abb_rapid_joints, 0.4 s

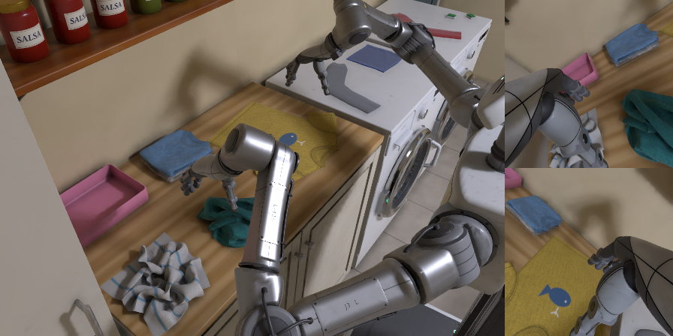R joints 85 60 -41 103 -108 101 -125, 596 -164 241, 0 0 -100, 100 0 0, 104, tips 9 -10 133, 25 112 135, 7 113 135, -11 113 131. L joints 55 71 -23 127 70 -98 58, 591 315 193, 0 0 -100, -100 0 0, 104, tips 9 10 133, 25 -112 135, 6 -113 135, -11 -113 131. Torso joints 595. Base. Camera 128 864 915, 41 -63 -67, -84 -54 0
T_ROB_R: MoveAbsJ [84.5,59.8,-41.3,102.8,-107.9,100.6,-125.2], vmax, fine, tool0;
T_ROB_R: g_MoveTo 103.7;
T_ROB_R: Set_thumb [8.8,-9.7,133.1];
T_ROB_R: Set_index [24.9,111.7,135.1];
T_ROB_R: Set_middle [6.5,112.7,135.3];
T_ROB_R: Set_ring [-11.4,112.6,131.4];
T_ROB_L: MoveAbsJ [55.3,71.3,-23.3,127.1,70.1,-98.0,57.9], vmax, fine, tool0;
T_ROB_L: g_MoveTo 103.7;
T_ROB_L: Set_thumb [8.8,9.6,133.2];
T_ROB_L: Set_index [24.8,-111.9,135.0];
T_ROB_L: Set_middle [6.5,-112.6,135.3];
T_ROB_L: Set_ring [-11.4,-112.7,131.3];
Set_torso [594.8];
Set_base [0.0,0.0,0.0];

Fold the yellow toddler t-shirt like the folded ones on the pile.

T_ROB_R: MoveAbsJ [85.6,53.8,-44.5,93.8,-112.9,96.8,-129.2], vmax, fine, tool0;
T_ROB_R: g_MoveTo 94.8;
T_ROB_R: Set_thumb [9.3,-1.8,135.3];
T_ROB_R: Set_index [24.8,106.5,136.5];
T_ROB_R: Set_middle [6.5,109.5,135.3];
T_ROB_R: Set_ring [-11.4,107.9,131.3];
T_ROB_L: MoveAbsJ [65.6,65.5,-34.9,128.4,67.8,-100.8,68.5], vmax, fine, tool0;
T_ROB_L: g_MoveTo 94.7;
T_ROB_L: Set_thumb [9.3,1.7,135.3];
T_ROB_L: Set_index [24.8,-106.6,136.5];
T_ROB_L: Set_middle [6.5,-109.4,135.3];
T_ROB_L: Set_ring [-11.3,-108.1,131.3];
Set_torso [589.3];
Set_base [-0.1,0.0,0.0];
